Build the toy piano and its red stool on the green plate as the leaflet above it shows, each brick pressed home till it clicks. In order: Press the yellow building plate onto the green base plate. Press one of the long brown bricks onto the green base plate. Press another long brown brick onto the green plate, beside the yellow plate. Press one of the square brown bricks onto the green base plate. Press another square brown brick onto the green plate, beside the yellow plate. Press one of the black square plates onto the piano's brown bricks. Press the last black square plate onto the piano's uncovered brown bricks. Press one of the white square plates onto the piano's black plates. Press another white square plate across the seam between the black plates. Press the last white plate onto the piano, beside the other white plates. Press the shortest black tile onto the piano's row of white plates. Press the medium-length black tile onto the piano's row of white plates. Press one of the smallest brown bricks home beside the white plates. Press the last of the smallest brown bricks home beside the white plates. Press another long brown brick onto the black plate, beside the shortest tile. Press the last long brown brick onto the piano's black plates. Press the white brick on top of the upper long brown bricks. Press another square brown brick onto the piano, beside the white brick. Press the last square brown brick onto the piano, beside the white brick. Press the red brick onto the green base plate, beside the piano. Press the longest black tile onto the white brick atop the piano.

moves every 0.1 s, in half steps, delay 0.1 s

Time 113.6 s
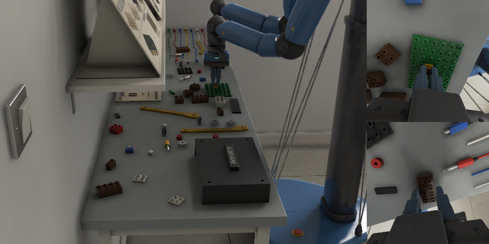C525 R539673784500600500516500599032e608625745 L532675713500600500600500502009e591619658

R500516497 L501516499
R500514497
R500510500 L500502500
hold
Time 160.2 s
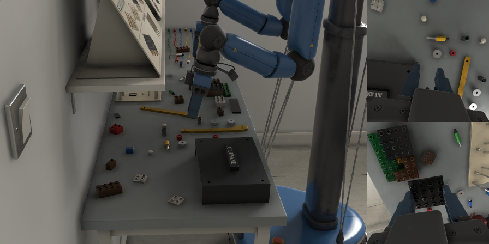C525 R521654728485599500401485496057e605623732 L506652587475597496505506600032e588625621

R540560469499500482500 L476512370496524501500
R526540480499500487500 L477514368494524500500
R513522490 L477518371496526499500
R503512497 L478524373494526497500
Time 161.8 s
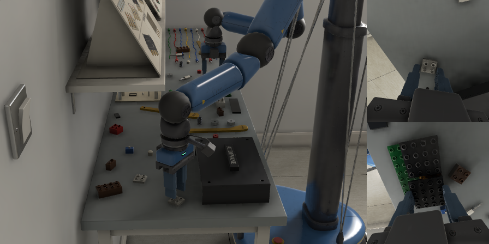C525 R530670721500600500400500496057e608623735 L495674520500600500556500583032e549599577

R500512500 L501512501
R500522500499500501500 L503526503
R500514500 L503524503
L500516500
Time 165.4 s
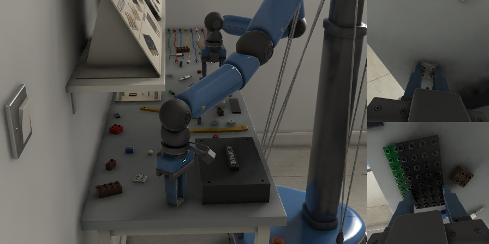C525 R530673720499600500400499496057e608622735 L496679520499600500556500583025e548597576

R501530501
R501510501
R501500501
R503498500
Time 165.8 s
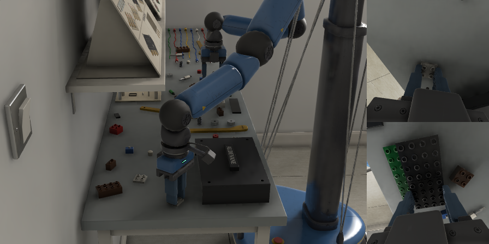C525 R530673721499600500400499496057e608623735 L495679520500600500556500583025e548598576

hold
hold
hold
hold
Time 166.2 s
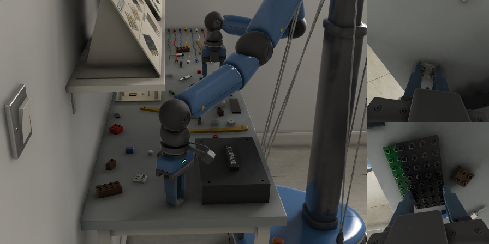C525 R530673720500600500400500496057e609623735 L495679520500600500556500583025e548598576

R499500501500500500510 L500486503501504504500
R500498500500500500507 L501470507500506511500
L504456521498510516500
L507446538498514518500
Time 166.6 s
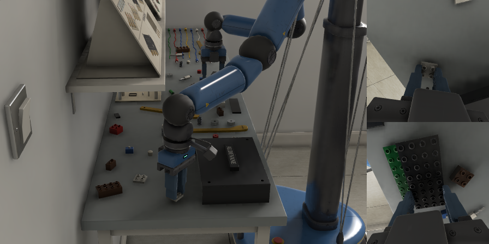C525 R530673720500600500400500496057e609622735 L495675521494600500558504581025e551601579

R501500501 L507442552498514518500
L506444578500518514500
L505446605500522511500
L505456619499522507500
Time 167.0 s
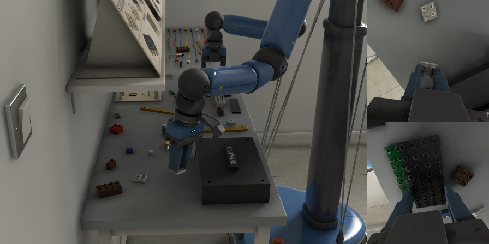C525 R530673721500600500400500496064e609622735 L497662536482598500567512573025e561613591

R501498499 L505466624497522503500
R510488493 L505478627497520500500
R523480483 L506486629497520500500
R546480461 L506494629499520499500
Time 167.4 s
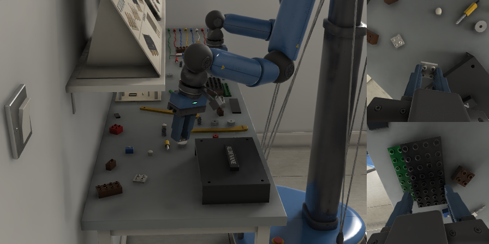C525 R532671719500600500400500496064e609622735 L498655563480598500577516561025e571621607

R568484441500500500468 L506498629497520497500
R581492431 L508502630497520494500
R587498429 L508506630497520494500
R585502430 L506508629499520496500
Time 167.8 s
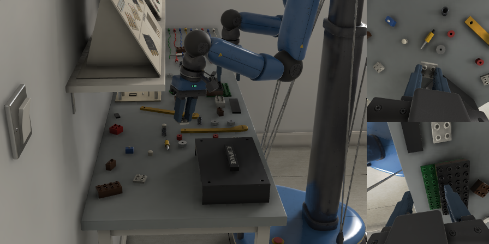C525 R547668706499600501400499496055e615620745 L500655591482598500586516548025e579624618

R574504435 L506512629500520494500
R554504452 L506514629499518493500
R533504471 L506514629499518493500
R514502486 L506516629499518493500
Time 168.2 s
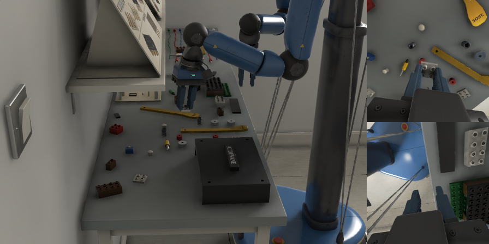C525 R561669694499600500400499496032e608618758 L502657619487599499593513535025e585625623

R504500496 L506518629500518492500
L506518629501520493500
L506518629501520493500
L508520630500518492500
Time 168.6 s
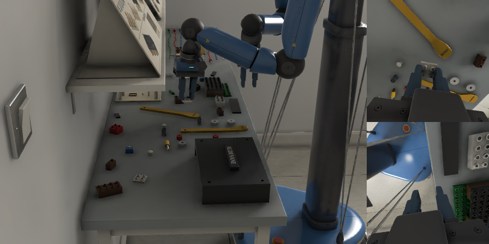C525 R562669693499600500400499496032e607618759 L504661647492600500597508522025e583624626

L506520629500518492500
L506520623501518493500
L506518612501516493500
L505514582500510494500
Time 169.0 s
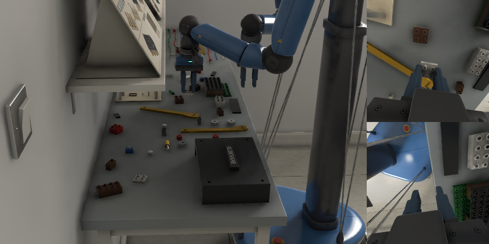C525 R562669693500600500400500496032e607618759 L505666674498600500600502508025e575623633

R501500499 L502508551501506496500
R501500499 L500504525
hold
hold
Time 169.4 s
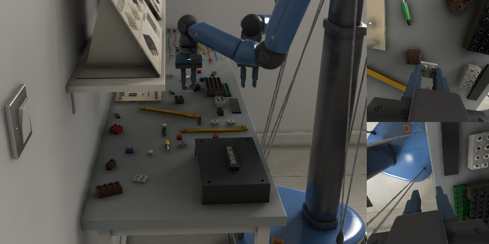C525 R562669693500600500400500496032e607618759 L506667683500600500600500504025e570621638

hold
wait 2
L503500500
L506500500
hold
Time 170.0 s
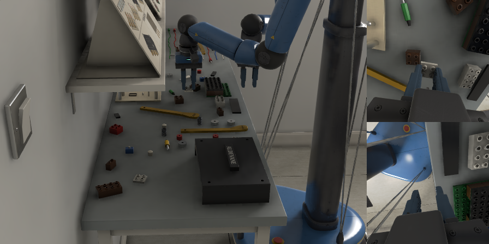C525 R562669693500600500400500496032e607618759 L506667683500600500600500504025e571621638

hold
hold
B497500500
B485500500
B469499499
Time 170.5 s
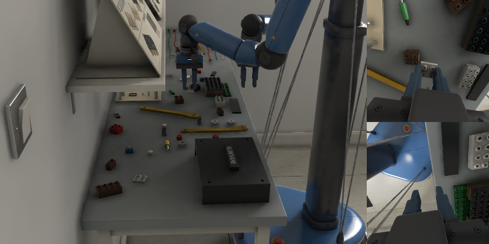C525 R562669693500600500400500496032e608618759 L507667683501600500600499504025e571621638

B458499499
B457499499
B464499499
B480499499
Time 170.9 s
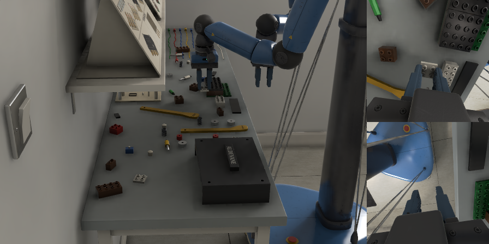C525 R579669694500600500400500496032e624618760 L523667685500600500600500504025e587621639

hold
hold
hold
hold
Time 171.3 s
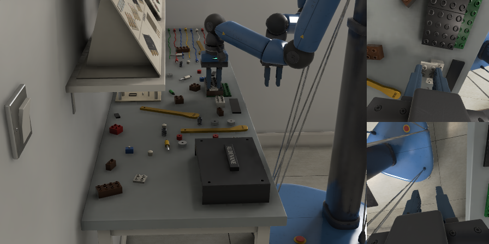C525 R583669695500600500400500497032e629618761 L528667685500600500600500504025e592621640

hold
hold
hold
hold
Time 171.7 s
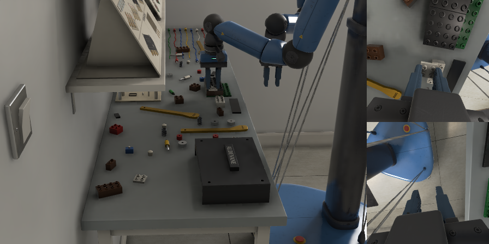C525 R584669695499600500400499497032e629618760 L528667685500600500600500504025e592621640

hold
L500500503
L508498517
L515498535
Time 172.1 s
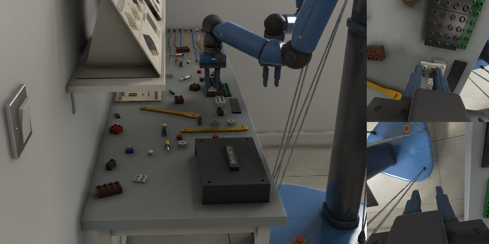C525 R583669695500600500400500497032e629618761 L527668685501600500600499504025e592621640

L522498562
L526500581
L521500569
L515500547
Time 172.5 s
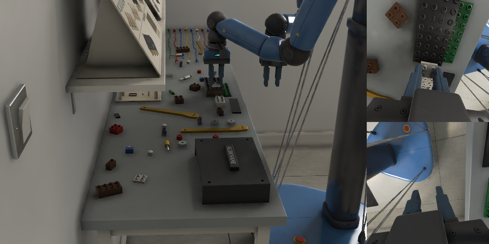C525 R583669695500600500400500497032e629618760 L532667698500600500600500504025e591620645

L508504523501500501500
L503508506
hold
hold
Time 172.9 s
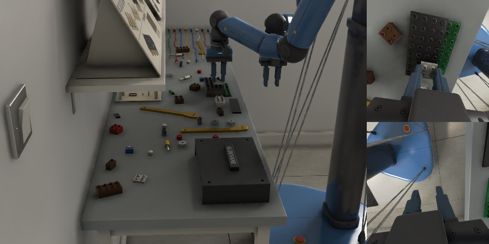C525 R583669695500600500400500497032e629618761 L534668704500600500600500504025e590619648

hold
hold
L501508501
L503516500500502500500
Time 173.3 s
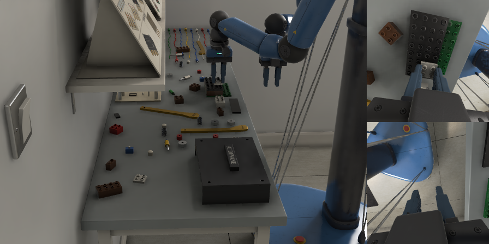C525 R583669695500600500400500497032e629618760 L534669704500600500600500504025e590619648

L503512500
hold
hold
L503502500
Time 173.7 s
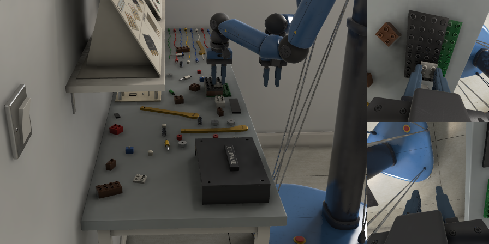C525 R583669695500600500400500497032e629618761 L534670704500600500600500503025e591619648

L504504499
L504512499
L504522499
L504520499
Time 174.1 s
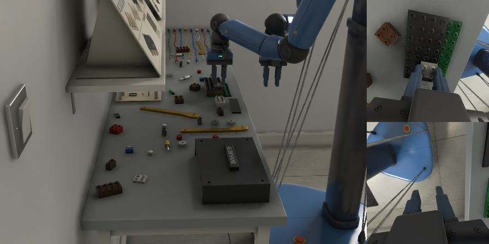C525 R583669695500600500400500497032e629618761 L535671704499600500600501503025e591619648

hold
hold
L501508499500500497510
L500502500500500497507
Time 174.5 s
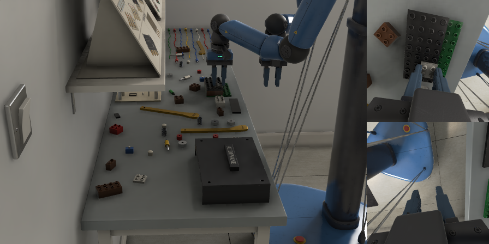C525 R583669695500600500400500497032e629618761 L535671704499600500600501503025e591619648

L500500500499500499500
hold
hold
hold
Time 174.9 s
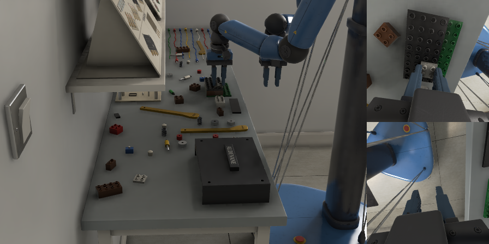C525 R583669695500600500400500497032e629618761 L535671704500600500600500503025e591619648

hold
L500496497
L496486487501502501500
L492476469501504504500
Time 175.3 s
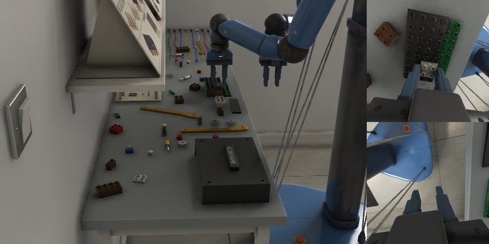C525 R583669695500600500400500497032e629618761 L535671704500600500600500503032e591619648

L484470435501508507500
R500500497 L474468405500514511500
R490500484500506500500 L470470384500516514500
R475500469500512500500 L468472377501516516500
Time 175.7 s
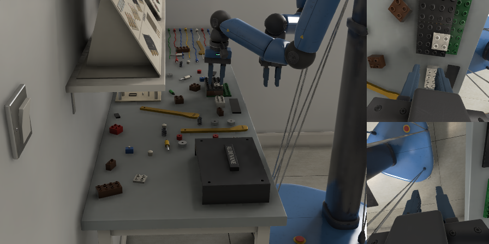C525 R583669694500600500400500497032e629618760 L530664688493600501600507495032e595622640

R455502443500522500500 L467476375500516514500
R437502419500530500500 L467478375500516514500
R430500409501534499500 L467480378498516516500
R431500410501534499500 L470482387497514514500
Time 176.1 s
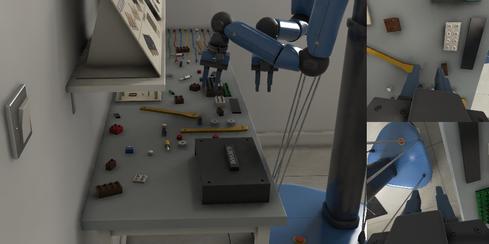C525 R572670680500600500401500516032e620623747 L523659661483598504597518483032e603624630

R448500433500526500500 L477488416499510510500
R469500460499516501500 L486492449499506507500
R487498482 L495494477
hold
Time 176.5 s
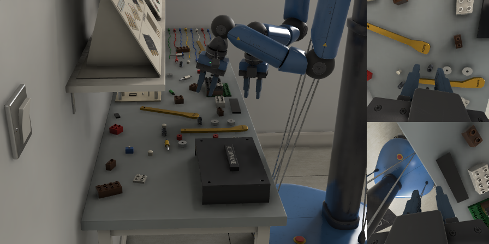C525 R562670667500600500405500532032e609625732 L518656644476597505594524477032e606625626

R501500501500500500500 L500500500
hold
hold
hold
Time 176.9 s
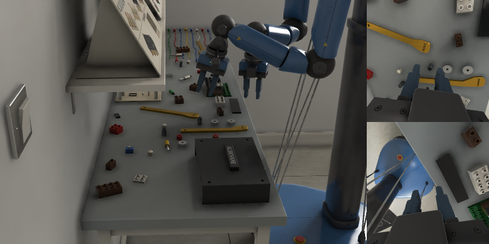C525 R562670667500600500405500533032e608625731 L518656644476597505594524477032e607625626

hold
R503500500
hold
hold
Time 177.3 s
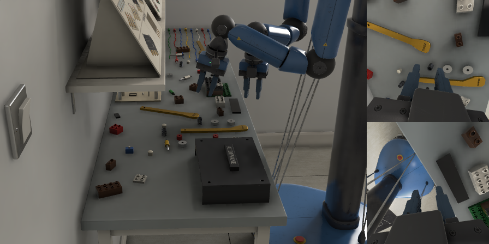C525 R562670667500600500405500532032e608625731 L518656644476597505594524477032e607625626

hold
B500503500
B503511500
B508522500
B513533500
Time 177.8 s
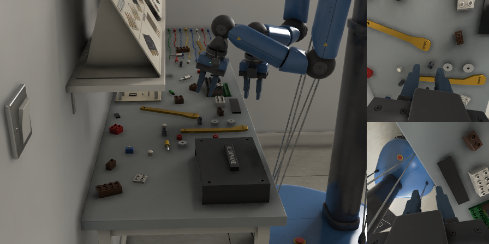C525 R562670665500600500405500532032e608625729 L518656642476597504594524476032e606625624

B516542499
B518550499
B520555500
B521558500
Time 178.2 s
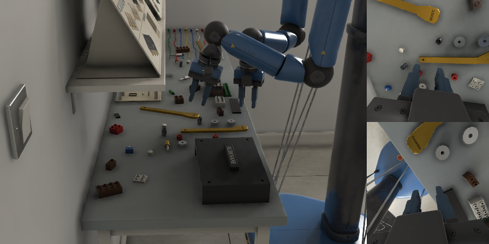C525 R555670644500600500405500533032e602625711 L511656621476597505594524476032e600625606

B522559499
B521558499
B520553499
B517547500
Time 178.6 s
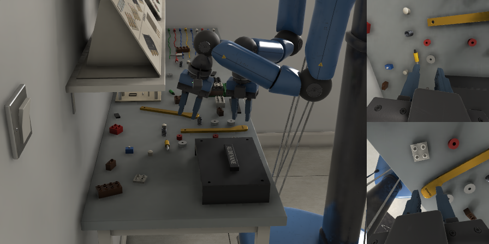C525 R546670618500600500406500533032e594625685 L502656595476597505594524476032e591625580

B514538500
B510528500
B506517500
hold
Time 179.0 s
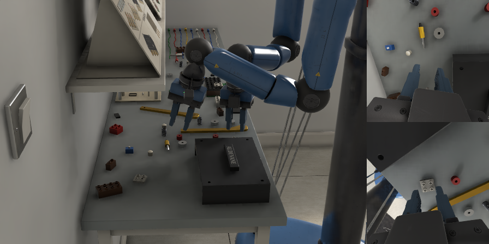C525 R541670602500600501406500533032e588625667 L497657579476597505594524476032e586625563

hold
hold
hold
hold
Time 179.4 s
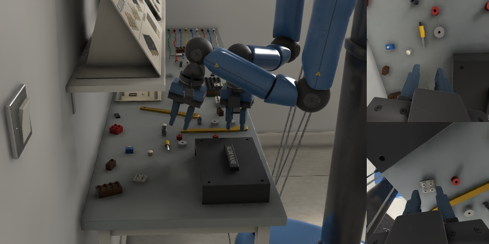C525 R541670603500600500406500533032e587625666 L497656580476597505594524476032e585625561

hold
hold
hold
hold
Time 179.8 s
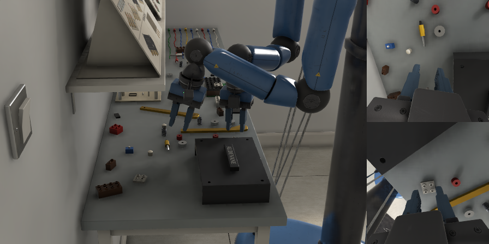C525 R541670602500600500406500533032e587625666 L497656579476597505594524476032e585625561

R503514509
R504528513500498500500
R504534510
R503532503
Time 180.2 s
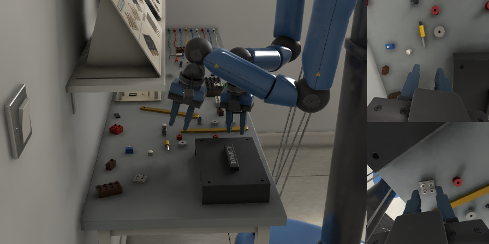C525 R541674604500600500405500532032e588625667 L497656580476597505594524476032e585625561

R500526500
R500518500
R500510500
hold
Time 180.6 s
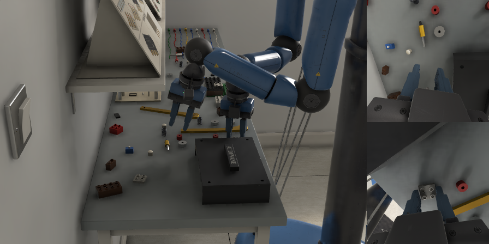C525 R542679604500600500405500532032e589625668 L497656580476597505594524476032e585625561

hold
R500498500499500501482
hold
R500500500500500500500
hold
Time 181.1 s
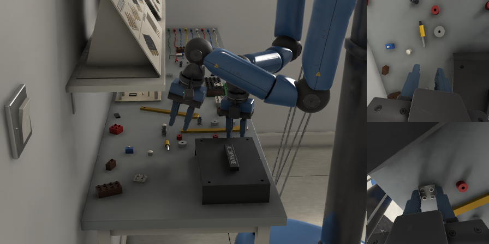C525 R542679604500600500405500532031e589625669 L497656580476597505594524476032e585625561

hold
hold
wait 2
R500482503500498500500 L489502486499500504500
R499464510500496500500 L476506467497500511500
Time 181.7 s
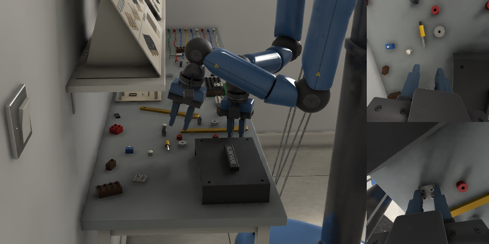C525 R542679604500600500405500532025e589625668 L497656579476597505594525476032e585625561

R494452540500494497500 L458516440496500521500
R488448571500492497500 L440526416494500528500
R482458599501490499500 L429536405493500527500
R479472616504488499500 L426544405491500520500
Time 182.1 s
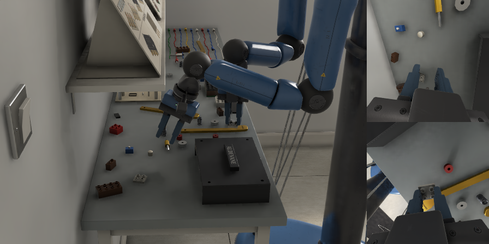C525 R540668615501600499404501527025e592625672 L486661565461592502589539475032e587625560

R479484624504488499500 L433550415494498500500
R479492627503488500500 L445550430496498479500
R479498627503488500500 L462540456499498456500
R481500626504488499500 L478526480502496442500
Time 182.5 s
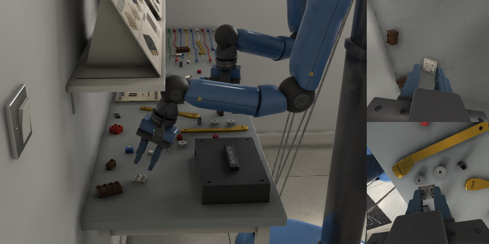C525 R535665642502600500402502518025e604623676 L472672548467594499591531474032e574623558

R484502626504488499500 L492510494503496449500
R485502627504488499500 L499500501503498466500
R489502629504490499500 L501496501500500483500
R492502629503490500500
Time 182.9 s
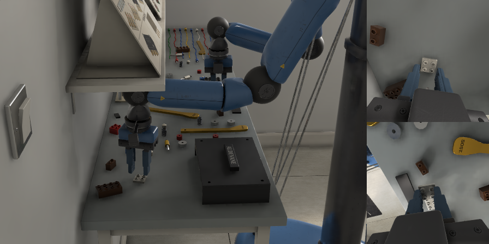C525 R532665670504600501400504509025e609623668 L470675547499600500597501477032e551615555

R496502627503488500500
R499502627501488501500
R506504623500490503500
R512504615501490504500
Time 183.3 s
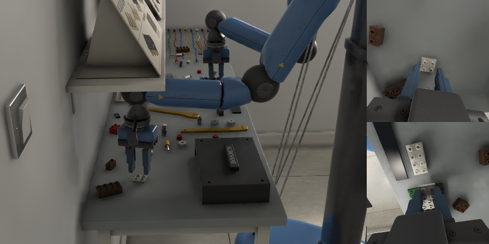C525 R532666697502600500400502501025e601624662 L471674547500600500597500476032e550614555

R512502586501492504500
R511504554500496503500
R505506525
R501508507
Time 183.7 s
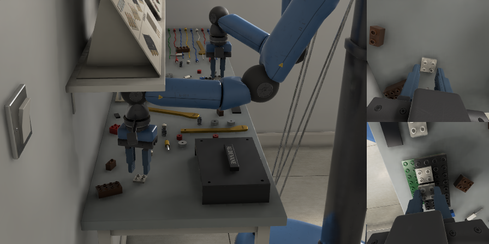C525 R534667713500600499400500496025e594625663 L471674547500600500597500476032e550615555

R499506501
hold
hold
hold
R501512499 L501512501500498500500
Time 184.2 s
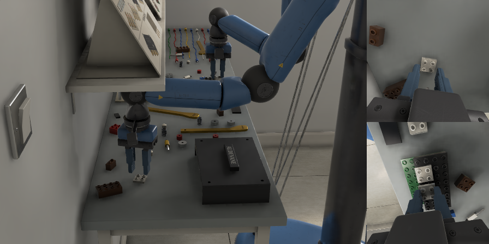C525 R534668714500600500400500496025e594625663 L471674547500600500597500476032e550615555

R501520499 L503526503500496500500
R501514499 L503526503500496500500
L501516501
L500508500
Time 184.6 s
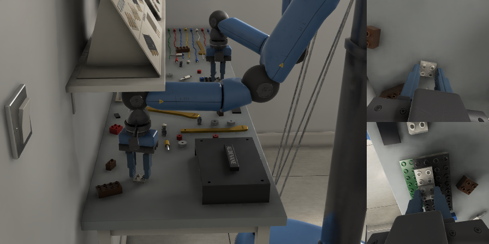C525 R534670713500600500400500496025e594625663 L471678547500600500598500478032e550615555

hold
hold
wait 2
R500512500500498500500 L500500500500500500482
R500522500
